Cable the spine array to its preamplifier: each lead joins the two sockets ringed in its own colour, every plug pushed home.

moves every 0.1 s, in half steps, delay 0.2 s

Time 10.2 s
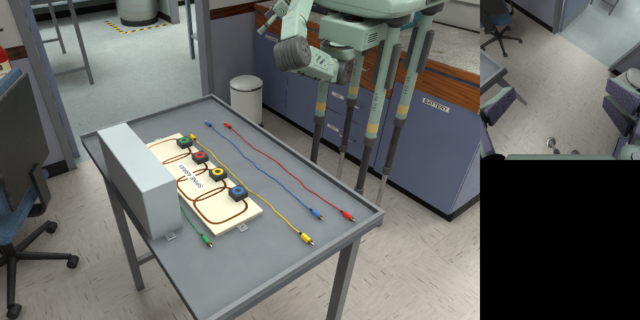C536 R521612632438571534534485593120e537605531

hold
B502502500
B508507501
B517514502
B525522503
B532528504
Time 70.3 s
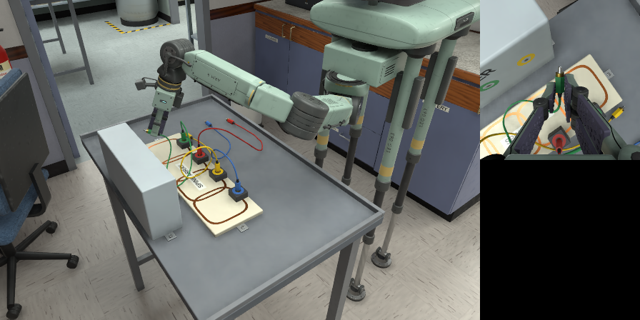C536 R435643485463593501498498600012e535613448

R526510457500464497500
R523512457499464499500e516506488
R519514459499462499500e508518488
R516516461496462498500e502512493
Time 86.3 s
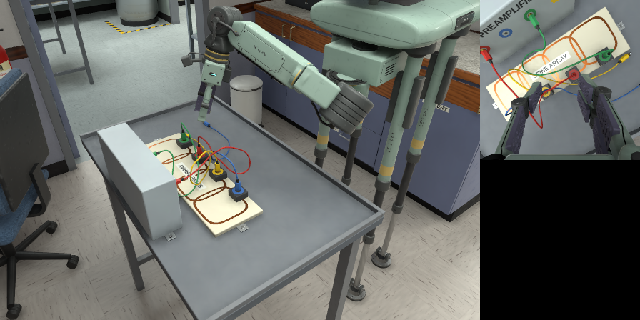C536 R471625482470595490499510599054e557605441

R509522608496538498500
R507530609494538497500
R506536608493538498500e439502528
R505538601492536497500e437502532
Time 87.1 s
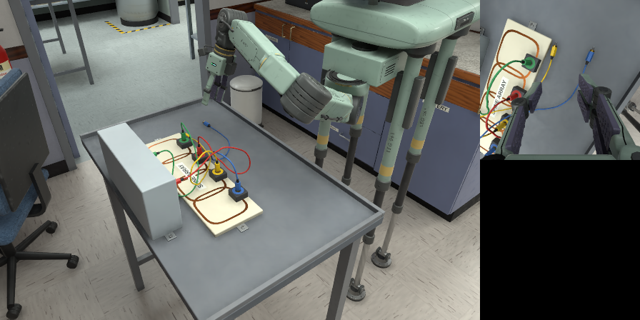C536 R473638527470595495551520584054e536603452

R491564567476522492500e425506573
R492556551476518492500
R493542534482512492500
R496522514490506495500
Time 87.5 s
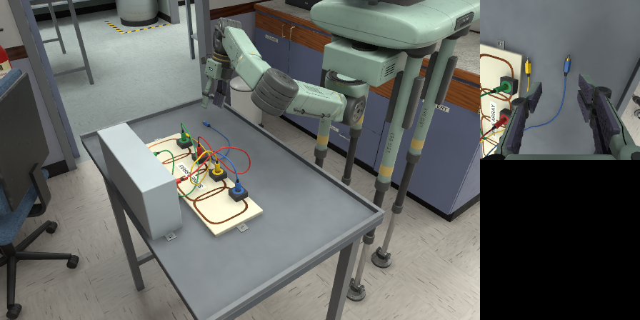C536 R472652543474595485567529568054e518605465

R498508504496502498500
hold
hold
R496518496500502500472
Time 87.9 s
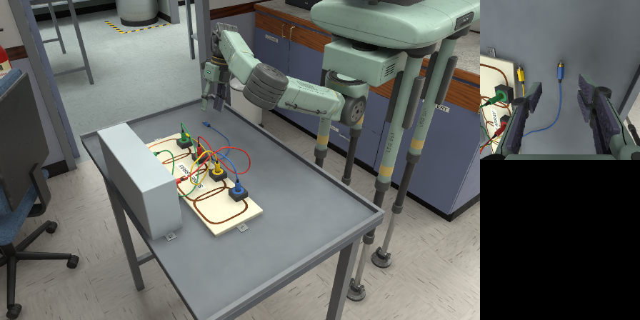C536 R471656546477595479571531563054e513605473

R492536491500506500500
R489546491500508500500
R489544491501506501500
R490538492
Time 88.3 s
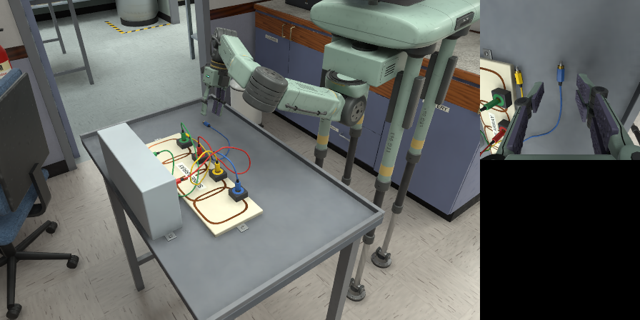C536 R470661545476595479572531562045e513606472

R492530494500502500489
R495522494
R497516497
R499508499
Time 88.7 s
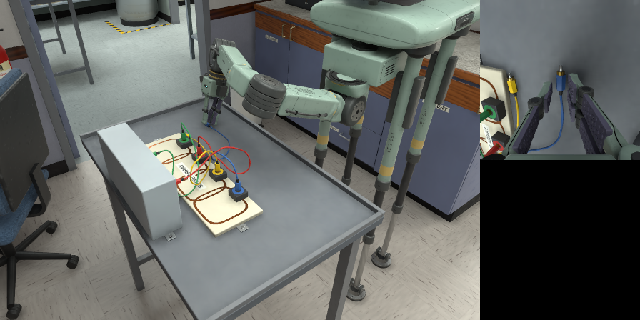C536 R468668543475595480574532560021e512610470

R497506500500500500479
hold
R499504499
hold
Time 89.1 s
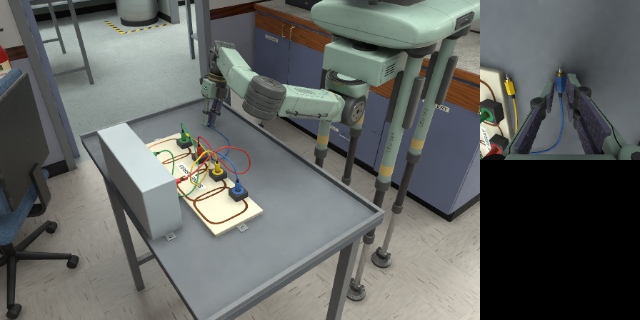C536 R468669543476595480574531560015e512611469

hold
hold
hold
hold
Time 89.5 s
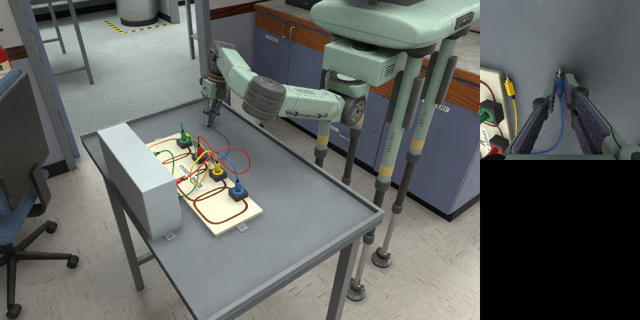C536 R467669543475595480574532560013e512611469

R502480496503496500500
R506458492507492502500
R510434481514484506500
R514424468518478508500e543488456
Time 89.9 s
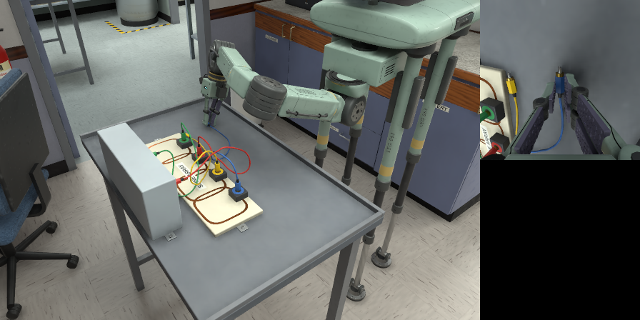C536 R468667542475595481573531561012e512611469

R515420457521472508500
R513420445521470505500
R509422435518470505500
R506426430515470505500
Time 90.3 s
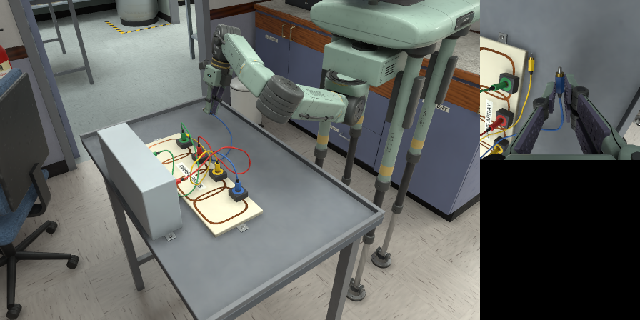C536 R471651535472595490559525577012e521608461

R504434424515468505500
R500440419514466504500
R495446411511466503500
R493452409510466502500e548502473
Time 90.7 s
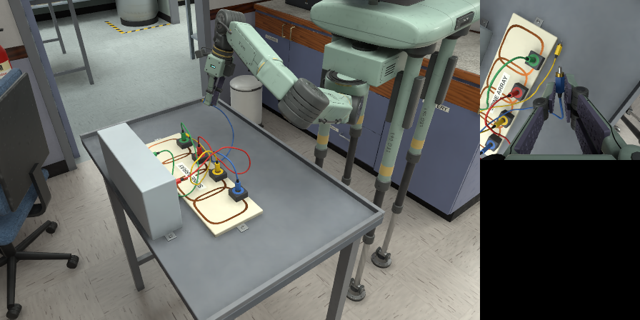C536 R472636520470595495539517591012e534606451

R492460405508466503500e545506475
R488466400508464503500
R485478403507464505500
R482488403504464504500
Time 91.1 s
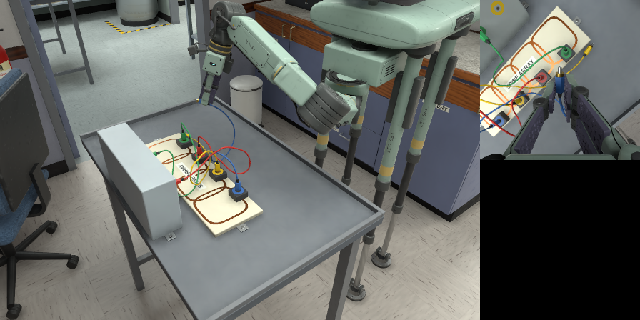C536 R471626500469595495515510598012e545607445

R481500404504464504500
R477510405504464504500
R473522411503464503500
R472534415501462504500
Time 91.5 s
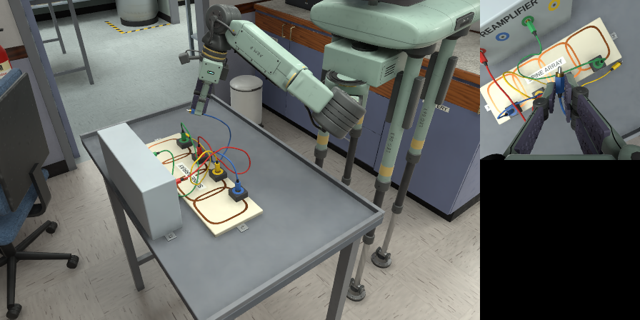C536 R468624482468594492491506599012e553607441

R470550422501462504500e506526486
R467562427503464506500
R468570443501468504500
R471572456501472504500
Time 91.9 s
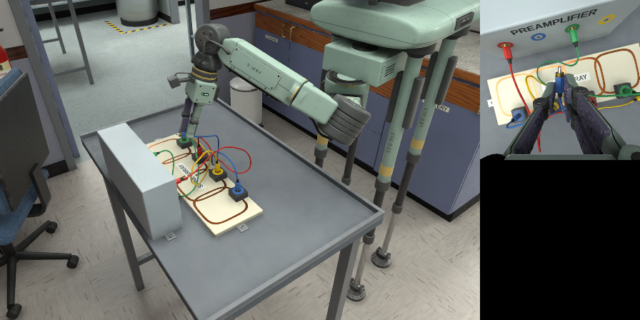C536 R461633461469594485462502592012e556611439

R476562470501478504500
R483548481500484503500
R492526491
hold
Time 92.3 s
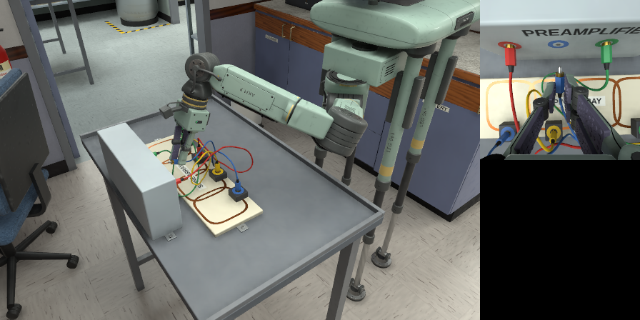C536 R456646453470593480445500583012e555617437

R500500500
hold
R497498500501500499500
R493494495509500489500
R486490491515500478500
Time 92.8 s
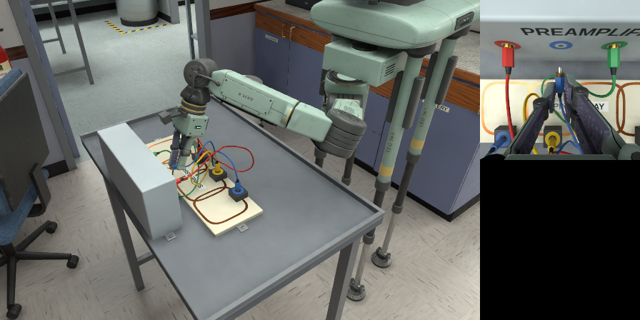C536 R455648452470593479443500582012e555618436

R483488491518500473500
R481488490519500470500
R482488489517500471500
R482490489517500474500
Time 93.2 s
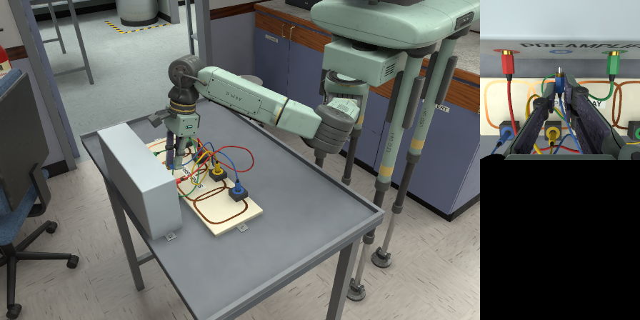C536 R453647450483598489443499582012e547617440

R488494492511500485500
R492498494
R493500493
R490500492
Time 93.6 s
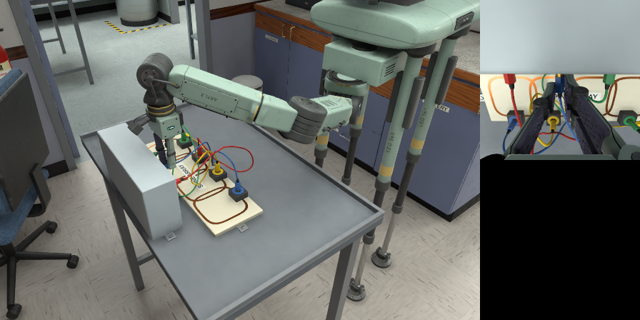C536 R449645448500600501443499582012e534615447

R488502492
R485500489497500503500
R481502488497500506500
R479502486495500507500
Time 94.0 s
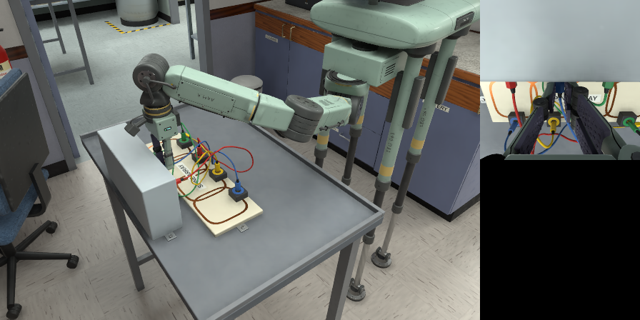C536 R448644447501600501444499583012e532615449

R479502486
R485502489495498507500
hold
hold
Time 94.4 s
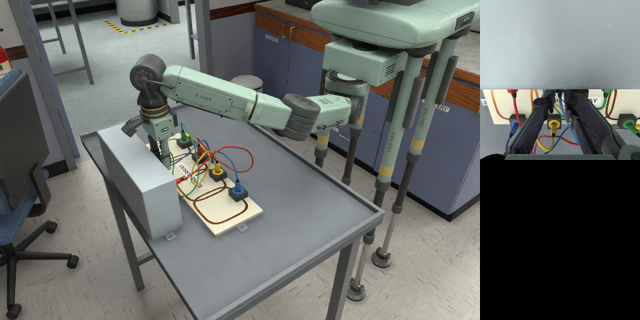C536 R446644446501600500444500583012e530615450

R493500495500500503500
R500500500501500501500
R501500501
R500500500500500500516
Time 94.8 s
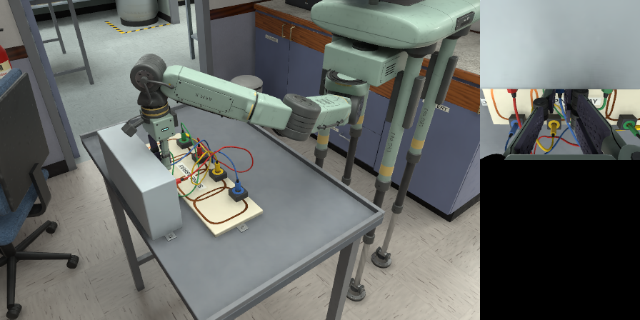C536 R446645446500600500444500583012e531615449

hold
hold
hold
hold
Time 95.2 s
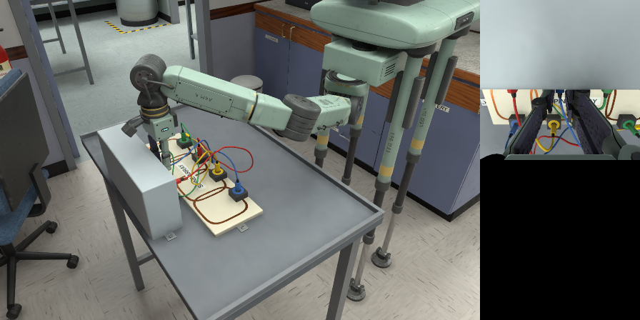C536 R446644446500600500444500583019e531615449

hold
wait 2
R504484502499502501500
R508466506497506506500
R512460513491516511500
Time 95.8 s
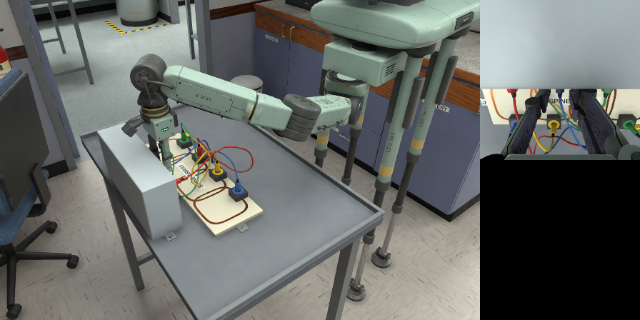C536 R446644446500600500444500583028e531615449

R513464521488524516500
R515464532486530518500
R519458542486532518494
R521452556488534516500e533486489
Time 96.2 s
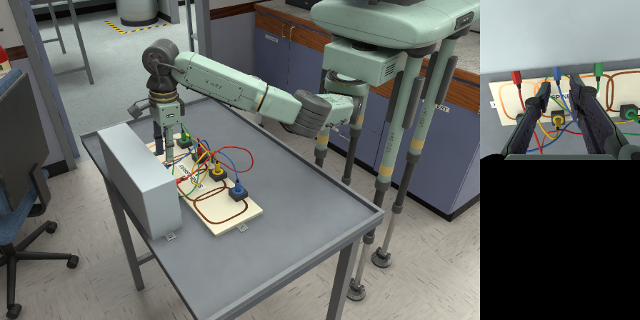C536 R449637450491599494455501589028e536611447

R525452566489534512500e527486494
R527454578491534511500e520484498
R529454589492536510500
R532456598493538507500
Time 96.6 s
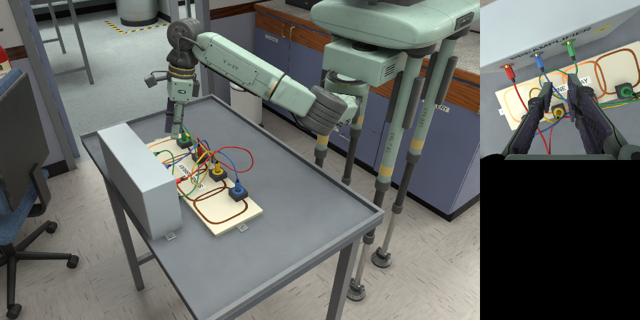C536 R454627462478597488478507597022e544608445

R530464599494538505500
R529472603496538504500
R528480606496538501500
R527492602496538501500
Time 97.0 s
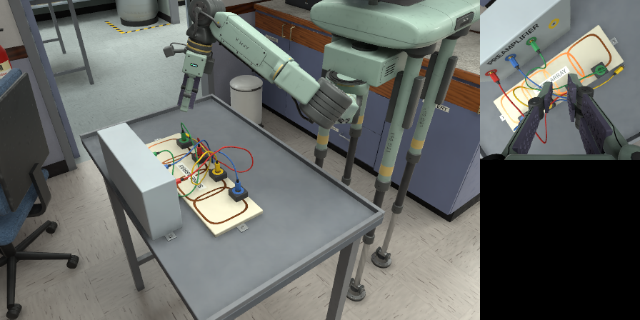C536 R460618483469595490504512599022e546604446

R523506598497540500500e471506513
R520524585496538498500e467516508
R516538577494540497500
R510556561494538497500
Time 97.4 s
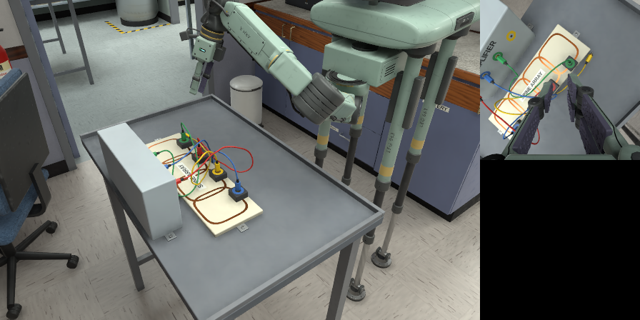C536 R465618504466594496532516594022e542602449

R504572550493538495500
R498588531492538494500
R493600517490538495500
R490604501490532495500
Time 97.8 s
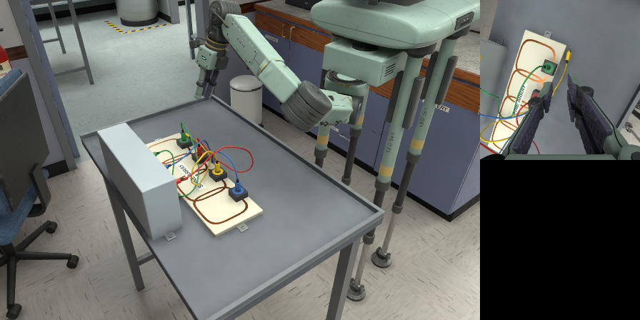C536 R467630516468595500557519580022e536607449

R490596492490526495500
R491578490493522495500e494548487
R492556488494516497500e495538491
R495530491
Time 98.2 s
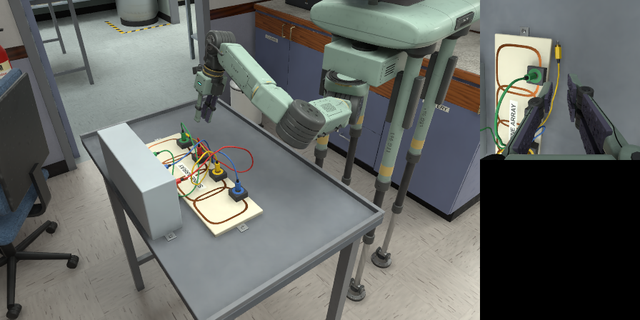C536 R465651516472596499574522564022e533618447

hold
R500500500
hold
R499502501499500499495
R492510500501500489500
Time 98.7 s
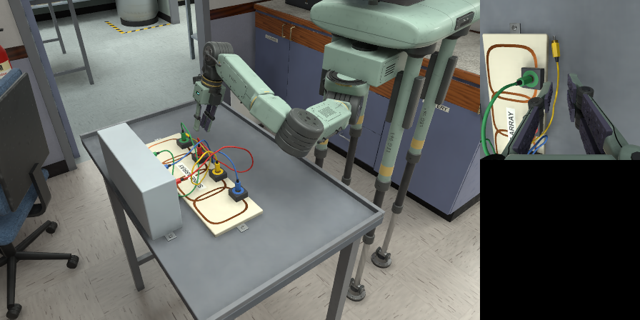C536 R464657515473596499577522559022e532623445

R483520499501502477500
R480530499500502470500
R482534500500502470500e464492529
R486534499500502476500e476484524
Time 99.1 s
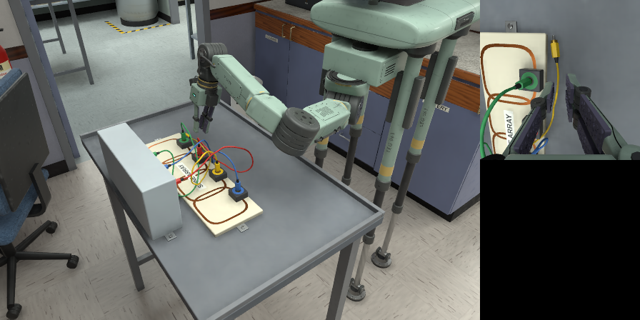C536 R462659515480598500579516559017e529623447

R490534498500500482500e484490518
R496534498
R497528500500500497500
R500518500
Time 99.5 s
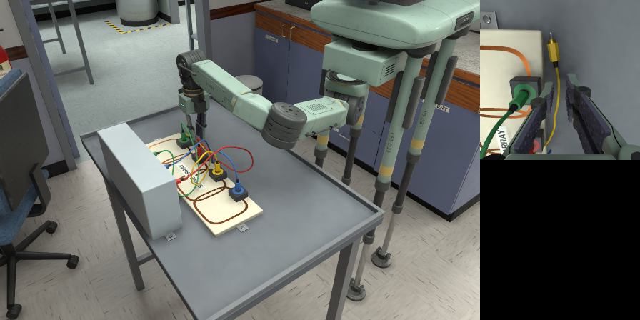C536 R459666515499600500581501558017e523622452

hold
hold
R500500500500500500483
hold
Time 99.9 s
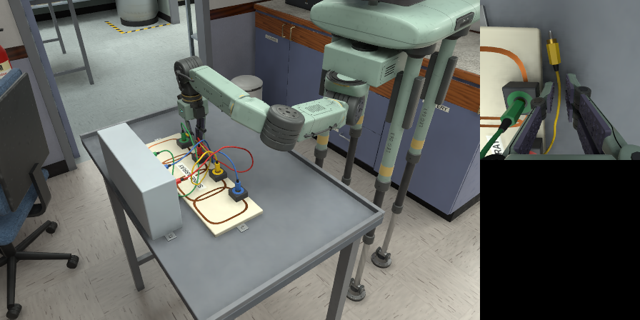C536 R459670515500600500581500558017e523624452

hold
hold
hold
hold
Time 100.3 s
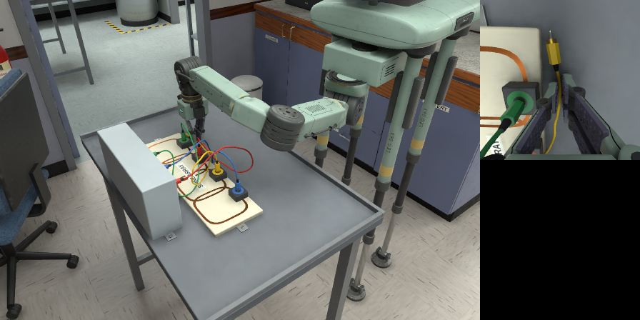C536 R459670515500600500581500558003e523624452

hold
hold
hold
hold
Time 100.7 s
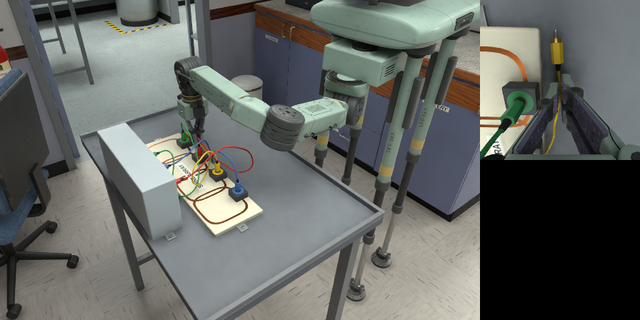C536 R459670515500600500581500558002e523624452

R514496506
R530490513
R539490516
R540496515
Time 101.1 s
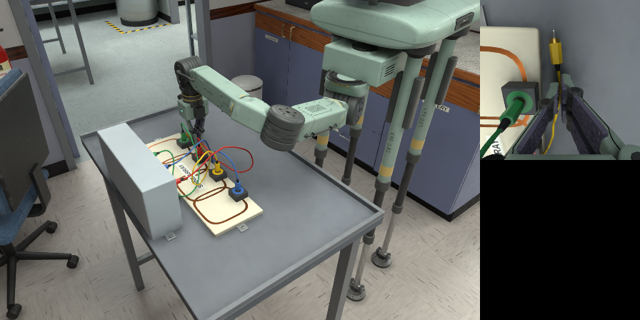C536 R460670515500600500581500558002e523623452

R537504515
R530508513500500500514
R518506508
hold
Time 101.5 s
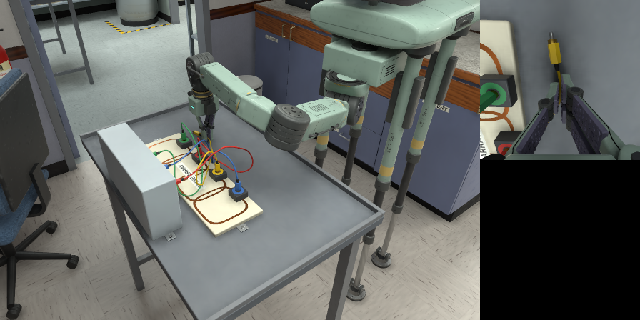C536 R468669519500600500581500558002e526622450

hold
R500498500500500500508
R500484500499496501500
R499470501496492504535
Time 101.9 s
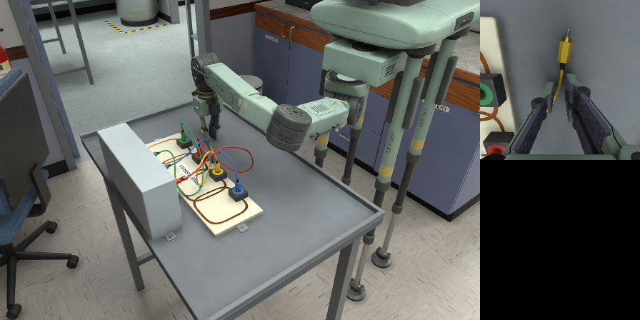C536 R470670520500600500581501558016e526622450

R495462507490484509500
R491462514487478512500
R488466522486476515500
R486472526485476516500
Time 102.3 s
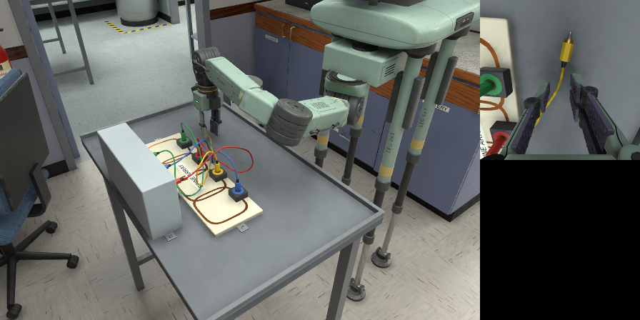C536 R470665520496600496577505563035e526618452

R483478529484474515500
R480480532484474515500
R483486529485478513500
R487488525489482512500
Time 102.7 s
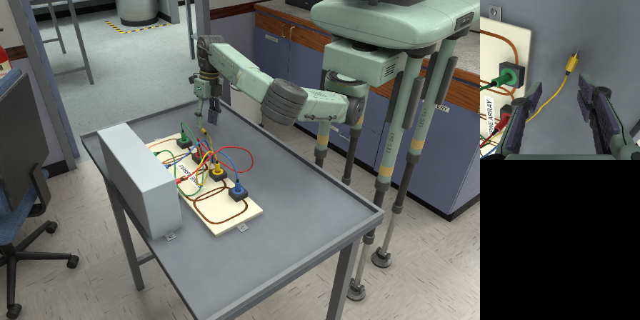C536 R467658525488598483563521575054e523607460

R494494514494490508500
R497498506
hold
hold
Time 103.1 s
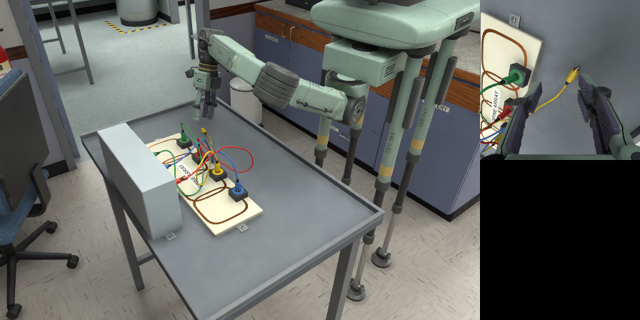C536 R464656530483595473551532580054e519601468

R506510500501514499472
R510518502500530497500
R513524502500536500500
R511522503500536500500
